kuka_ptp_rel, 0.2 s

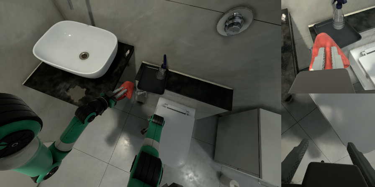R joints -38 48 8 0 -55 38, 331 63 668, 0 0 -100, 0 -100 0, 80. L joints 23 -37 144 0 -50 -1, 263 310 895, 78 33 -54, 38 -92 0, 12. Torso joints 334. Base. Camera 228 48 1465, 18 31 -93, 87 -50 0

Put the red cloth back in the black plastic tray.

R: PTP_REL {A1 0.11, A2 0.91, A3 -2.27, A4 -0.05, A5 1.29, A6 -0.08}
L: PTP_REL {A1 -0.69, A2 -0.20, A3 0.00, A4 -0.72, A5 0.17, A6 0.88}
L: GRIP(7.5)
SET_base({forward 15.6, left 23.8, turn_left -5.20})
